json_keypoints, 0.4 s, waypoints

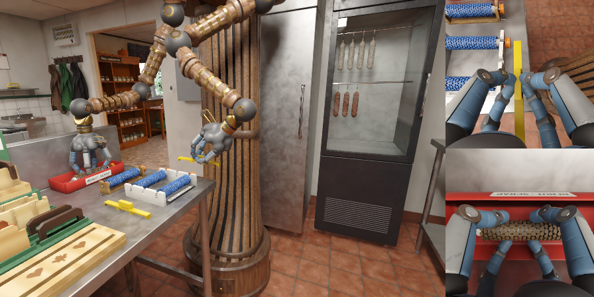R 591 -390 31, 0 0 -100, 67 -74 0, 55, tips 0 -38 178, 37 -1 178, -1 36 178, -36 1 178. L 458 84 111, -7 -73 -68, -75 -41 52, 9, tips 0 12 176, 15 -6 175, 5 -16 174, -10 3 175. Base. Camera 1252 544 390, -88 -39 -26, -40 92 -3
{"right": {"points": [590.7, -389.7, 150.6, 565.8, -362.0, 30.5, 615.9, -417.4, 30.6], "thumb": [0.0, -38.2, 178.4], "index": [37.1, -1.3, 177.9], "middle": [-1.2, 36.1, 178.0], "ring": [-35.7, 1.3, 178.2]}, "left": {"points": [466.5, 171.9, 192.6, 447.7, 78.4, 118.4, 469.2, 90.2, 103.6], "thumb": [0.0, 12.1, 175.5], "index": [15.0, -6.5, 175.5], "middle": [5.0, -16.2, 173.5], "ring": [-10.3, 3.0, 175.1]}, "base": [0.0, 0.0, 0.000]}

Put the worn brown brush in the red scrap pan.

{"right": {"points": [591.0, -390.5, 147.4, 564.1, -360.6, 27.5, 617.7, -419.8, 27.3], "thumb": [0.0, -40.1, 178.5], "index": [40.3, -0.4, 177.9], "middle": [0.0, 39.5, 178.3], "ring": [-38.2, 0.7, 178.2]}, "left": {"points": [467.3, 171.4, 192.6, 451.7, 79.7, 116.0, 466.7, 88.0, 105.7], "thumb": [8.0, -24.9, 141.5], "index": [-33.0, 15.5, 126.5], "middle": [-17.0, 24.9, 134.5], "ring": [32.7, -17.0, 134.1]}, "base": [0.1, 0.0, 0.000]}
